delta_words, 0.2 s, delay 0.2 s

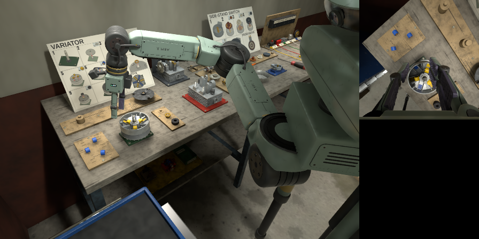R -215 471 656, -16 99 0, 0 0 100, 46. Base. Camera 1449, 1 62 79, 100 -2 0

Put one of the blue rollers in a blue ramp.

R left 53 down 5 near 25 tipaway 2 cw 23 tipleft 9 close 1 B500500500
